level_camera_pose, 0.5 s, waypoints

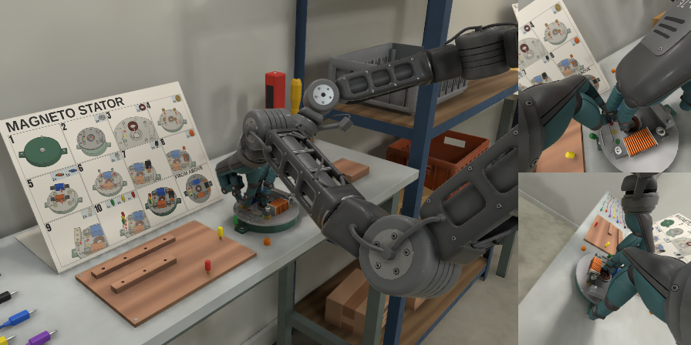R 51 483 964, -5 100 -3, -79 -6 -61, 86, tips 15 -4 125, 23 97 125, 6 97 125, -10 40 66. L -30 482 934, 10 99 10, 74 0 -67, 1, tips 15 -36 124, 16 -59 125, 6 -45 63, -10 -43 55. Base. Camera 529, 0 41 91, 100 -1 0
R513621491495600497421494439086t500500500i500500500m500500500r500500500 L493621483510599510574500433001t500500500i500500500m500500500r500500500 B500500500

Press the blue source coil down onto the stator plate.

R513625491500600500421500439093m495514501 L492619483509599510574500432000t507460476i509539475
